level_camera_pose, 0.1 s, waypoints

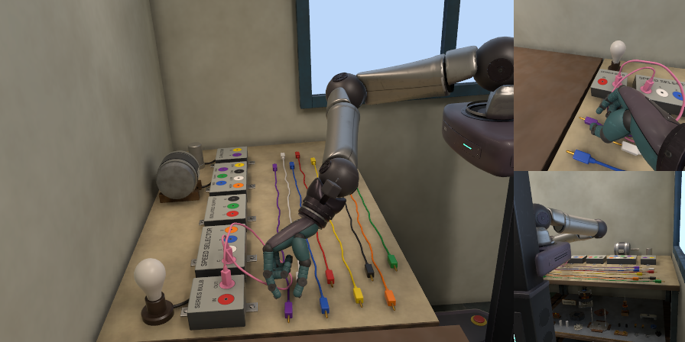R 13 543 692, -1 81 -58, -100 -1 1, 11, tips 16 28 124, 15 65 125, 7 43 74, -10 40 66, -22 39 59. Base. Camera 580, -3 40 92, 100 8 0
R503636423499581442400499501011t500500500i500500500m500500500r500500500l500500500 B500500500

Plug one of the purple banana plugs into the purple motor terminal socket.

R503642421495572431400499506011i499500500m500500499 B499500500
